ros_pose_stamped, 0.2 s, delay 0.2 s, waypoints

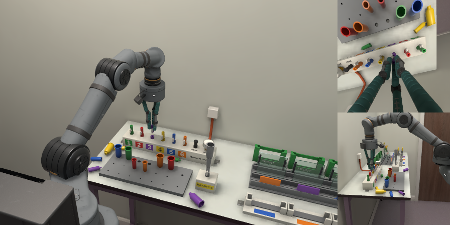R 645 9 933, -1 0 -100, -44 90 0, 11. Base. Camera -390 -394 1641, 82 27 -50, 32 -95 2
pose: {position: {x: 0.6447, y: 0.0092, z: 0.9325}, orientation: {x: 0.228, y: -0.974, z: 0.000, w: 0.003}}
gripper: {position: 0.0114}
base: {forward: 0.0000, left: 0.0000, turn_left: 0.000}

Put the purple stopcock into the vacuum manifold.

pose: {position: {x: 0.6435, y: 0.0097, z: 0.9250}, orientation: {x: 0.172, y: -0.985, z: -0.001, w: 0.002}}
gripper: {position: 0.0001}
base: {forward: -0.0001, left: 0.0000, turn_left: 0.000}
